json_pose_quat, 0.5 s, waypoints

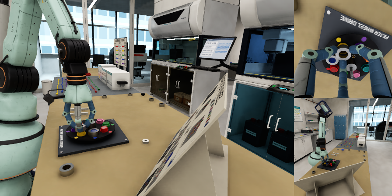R 101 -312 64, 1 -1 -100, 40 92 0, 28, tips 0 -22 146, 20 12 146, -18 11 146. Base. Camera -86 -878 328, 63 73 -27, 76 -65 4
{"arm": {"position": [0.101, -0.312, 0.064], "rotation": [0.003, 0.205, 0.979, -0.002], "gripper": 0.028, "thumb": [0.000, -0.022, 0.146], "index": [0.020, 0.012, 0.146], "middle": [-0.018, 0.011, 0.146]}, "base": [0.000, 0.000, 0.000]}

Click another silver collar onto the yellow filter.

{"arm": {"position": [0.102, -0.313, 0.056], "rotation": [0.002, 0.207, 0.978, -0.001], "gripper": 0.013, "thumb": [0.000, -0.001, 0.135], "index": [-0.005, -0.005, 0.129], "middle": [0.008, -0.004, 0.130]}}
